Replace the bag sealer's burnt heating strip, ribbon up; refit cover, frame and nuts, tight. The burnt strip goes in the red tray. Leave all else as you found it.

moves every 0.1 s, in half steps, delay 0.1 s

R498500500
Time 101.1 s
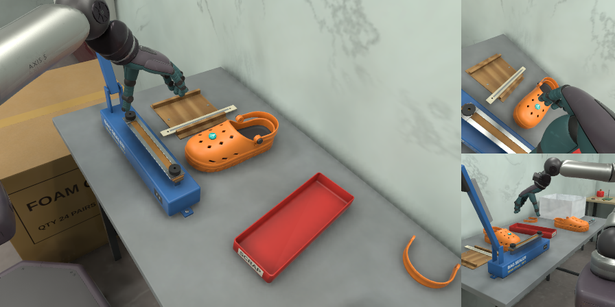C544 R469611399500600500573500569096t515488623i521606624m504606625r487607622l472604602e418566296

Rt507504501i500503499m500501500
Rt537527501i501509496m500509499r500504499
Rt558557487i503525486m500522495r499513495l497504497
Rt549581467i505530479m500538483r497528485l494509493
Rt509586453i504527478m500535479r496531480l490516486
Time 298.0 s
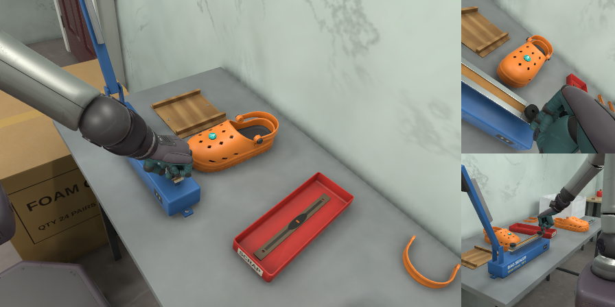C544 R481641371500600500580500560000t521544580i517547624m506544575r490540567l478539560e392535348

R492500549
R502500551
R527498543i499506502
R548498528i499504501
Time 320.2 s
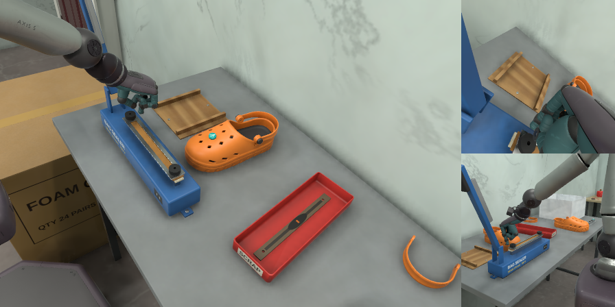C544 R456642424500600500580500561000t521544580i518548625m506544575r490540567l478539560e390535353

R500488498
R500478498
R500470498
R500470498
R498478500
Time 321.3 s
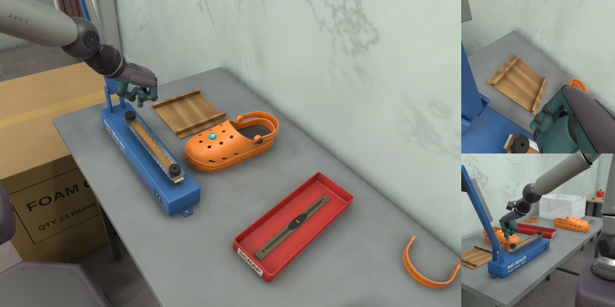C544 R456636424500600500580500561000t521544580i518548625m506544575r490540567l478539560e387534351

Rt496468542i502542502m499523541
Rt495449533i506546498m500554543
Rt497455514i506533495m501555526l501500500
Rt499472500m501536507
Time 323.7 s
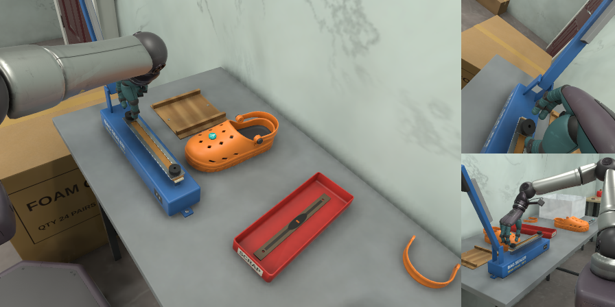C544 R451638421500600500444500583037t515521624i524573626m506573625r490540566l478539559e434562322

R496516497500484500500
hold
hold
hold
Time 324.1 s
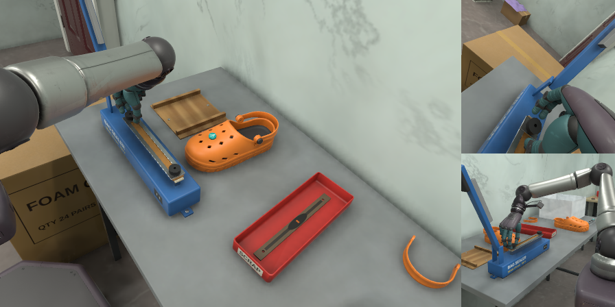C544 R450641420500600500433500574039t515520625i524574626m506574625r490540566l478539560e439566324

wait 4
Rt500506500i500494500m500495500
hold
Rt500506500i500494500m500495500
Rt500505500i500494500m500495500
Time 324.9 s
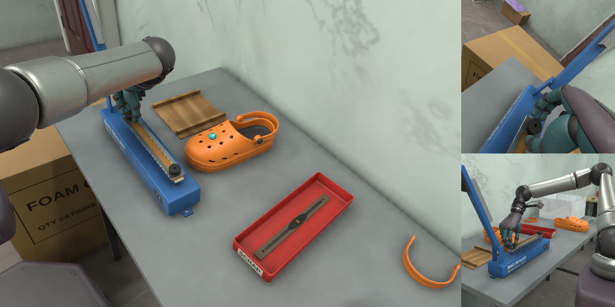C544 R450641420500600500433500574029t515525625i524569626m506569625r490540566l478539560e439566324

Rt500505500i500494500m500495500
Rt500505500i500494500m500495500
Rt500500499i500499500m500495500
R498500500t500506498i499496499m500498499
R498500500t501514496i499493497m500495497r500500497l501501498
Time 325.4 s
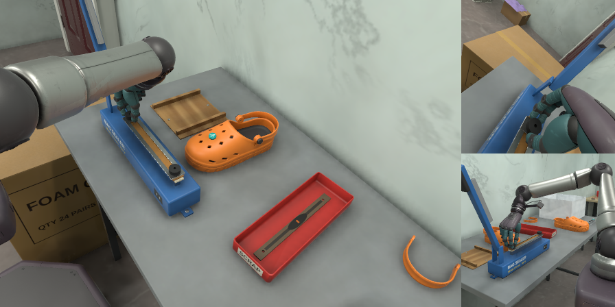C544 R450641420500600500433500574022t515527625i524564626m506564626r490540566l478539560e439566324

Rt502519495i498490497m500493497
R498498500500502500500t501515496i499492498m500495498r500500497l501501497
R498498500500512500500t501515496i499492498r500500497
R498498500500526500500m500495498r500500497l500500498
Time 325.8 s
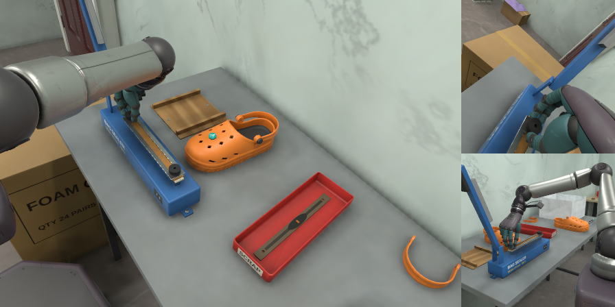C544 R450642420500600500433500575019t515529624i524563626m506563625r490540563l479540557e439566324

R498498500500546500500t501516495r500500497l500500498
R498498500500562500500m499494497r500500497l500500498
R498498500500572500500t503516495i498492497l500501498
R498498500500576498500t504517495m499493497r500501497l500501498
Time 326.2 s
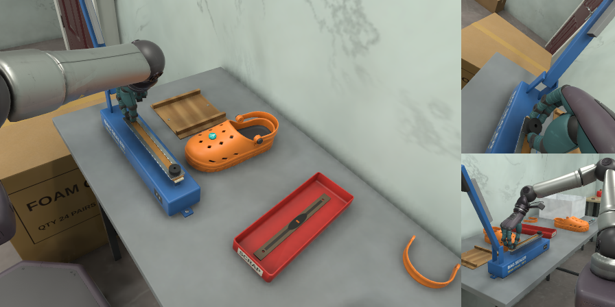C544 R450642420499600500456500590019t513529624i524563626m506564625r490540559l479540554e433561322

R498498500500578498500i498492497l500501498
R498498500500580498500t505518495l500501498
R498498498500580500500r499501499
R498498498500580500500t506519494i498491497m500493497
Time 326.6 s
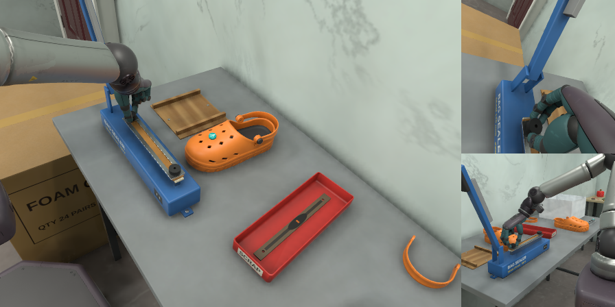C544 R450642420500600500500500600018t513529624i524562625m506563625r490541557l478542552e419549324

R498498498500578500500t506520494i498490497m500492497r500501499
R498500500500578498500r500502499
R498500498500574498500
R498500498500570498500
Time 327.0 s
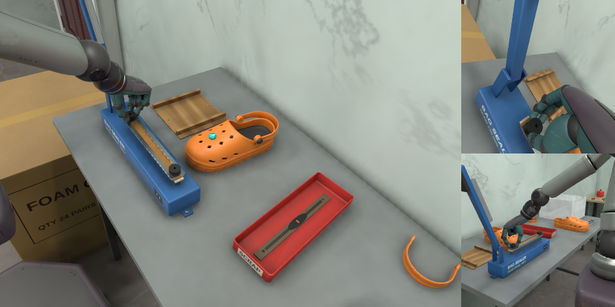C544 R450642420500600500544501590018t512530624i524562625m506564625r490543556l478542551e401538336

R498498498500558500500
R498498498500546500500t508520494m500491497
R500498498500530500500
Rt510520494
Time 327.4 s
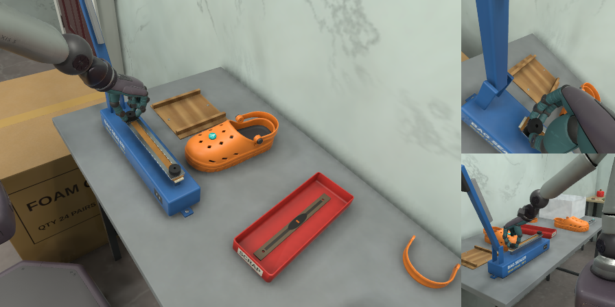C544 R450642420500600500571500571018t511530624i524562625m506564625r490543556l478542551e386534349

R501498496
hold
R501498496500502500500t511520494m499490496
hold
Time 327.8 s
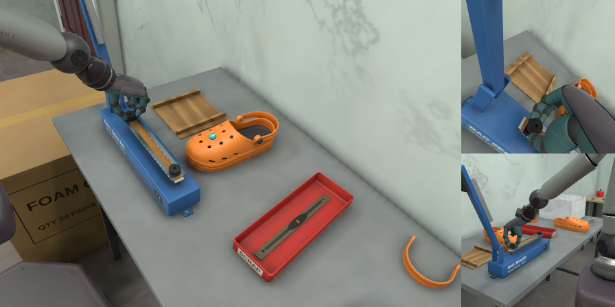C544 R450642420500600500574500568018t511530624i524562625m507565625r490543556l478542551e385534350

hold
Rt511520493i497489496
hold
hold
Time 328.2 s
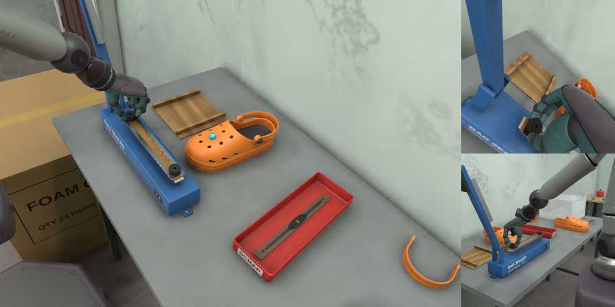C544 R450642420500600500574500567018t513530624i524562625m506564625r490543556l478542551e384533350

R501498496
hold
hold
Rt508517495i498490497m500492497
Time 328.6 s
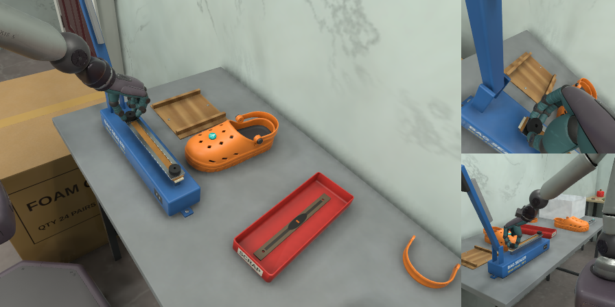C544 R450642420500600500574500567018t514530624i524563625m506564625r490543556l478542551e385533350

Rt503507498i499496499m500496499
R501498496t500499500i500501500m500501500
Rt500497500i500503500m500503500
Rt501496500i500505500m500505500
Rt501491500i499510500m500509500r500498504l500498502
Ri499509499m500506500r500499503l500499503
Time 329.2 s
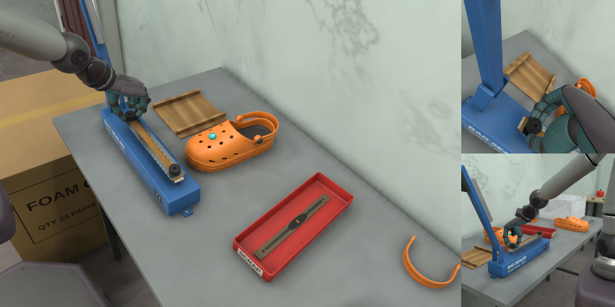C544 R450641420500600500574500567025t514527624i524567626m506567625r490543556l478542551e384533350

Rt500495500i500505500r500498507l501498506
hold
Rr500500504l500500503
R500498498i500499500r500500502l500500502
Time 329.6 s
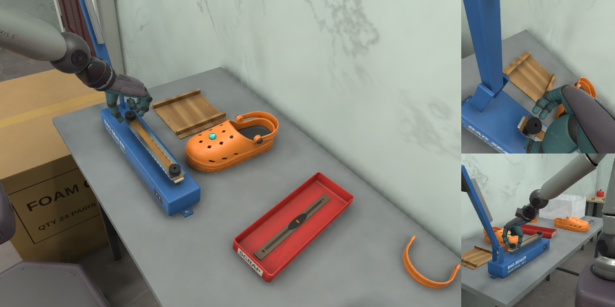C544 R450641420500600500574500567039t515520624i524575626m506573625r490541563l479539557e384533350

R501486496500498500500r500500502
R503470492500492500500
R511468484500482500500l501500501e485500481
R519476473500472500500e502500476
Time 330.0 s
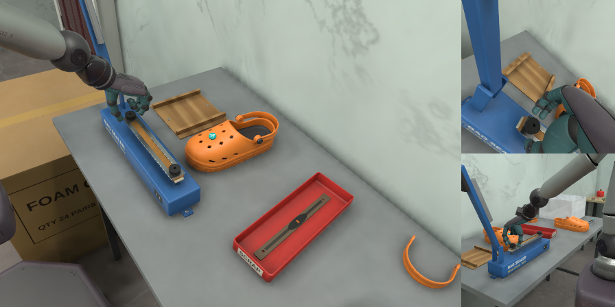C544 R450640420500600500573500568039t515519624i524574626m506573625r490541565l478539559e383533350

R526488464500464500500r500499501
R534492457500456500500
R541494446502446500500
R549496437502436500500
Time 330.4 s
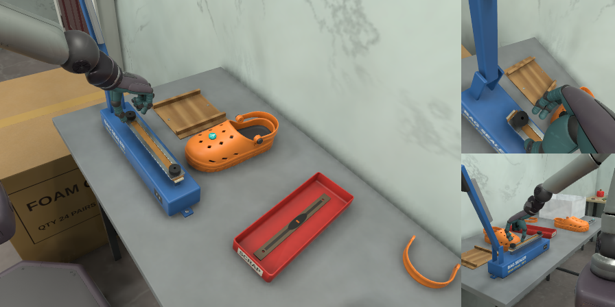C544 R454637415500600499560501580039t515519624i524574626m506573625r490540566l479539559e385534345

R554496430502428500500
R555498426500426498500
R555500426500426498500
R555502426500426500500
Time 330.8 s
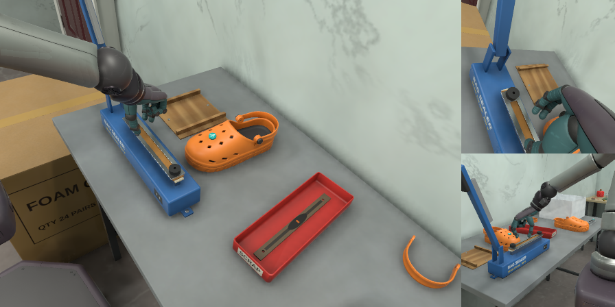C544 R462636404500600500524500597039t515519624i524574626m506573625r490540566l479539559e400539330

R555502428500426500500
R555500428500426500500
R553500428500428500500
R553500428498428500500
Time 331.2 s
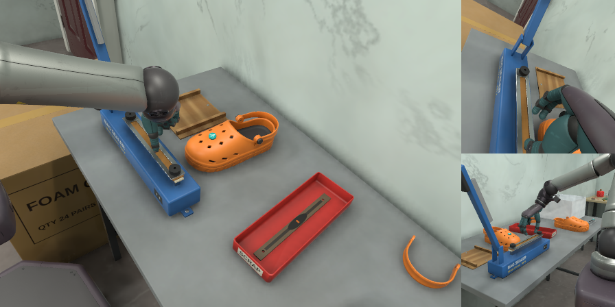C544 R472636392500600501481500598039t515519624i524574626m506573625r490540566l479539559e415549317

R553504428498428500500
R547512435498434500500
R534526455500452502500
R516534474500472502500
